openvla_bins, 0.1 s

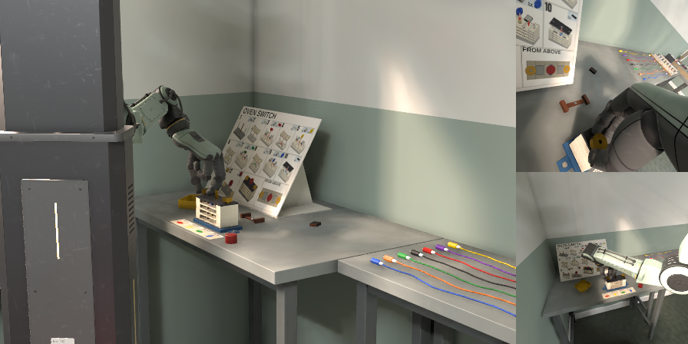R -140 43 2199, 1 98 19, 89 8 -44, 20, tips 19 36 148, 31 76 150, 8 74 149, -13 50 71. Base. Camera 545, 0 -98 -19

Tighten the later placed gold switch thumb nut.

128 128 128 128 128 128 43 128 127 127 128 130 128 128 130 128 128 128 128 128 128 128
